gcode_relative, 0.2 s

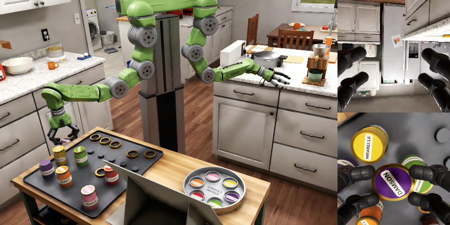R 138 -676 138, 0 1 -100, 0 100 1, 35, tips 19 -27 131, 18 24 130, -18 25 130, -18 -26 131. L 329 635 167, 77 54 -35, -57 82 0, 67, tips 18 42 147, 18 -42 147, -18 -42 147, -18 42 147. Base. Camera 1420 -846 883, -77 44 -46, 52 85 -5

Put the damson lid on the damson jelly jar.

T1 G91 G1 X13.9 Y-42.9 Z0.2 A-0.1 B0.0 C1.5 S20.4
T1 M100 (index) 0.0 -1.0 0.0
T1 M100 (middle) 0.0 -1.0 0.0
T2 G91 G1 X0.0 Y0.0 Z0.0 A0.0 B0.0 C0.0 S67.6
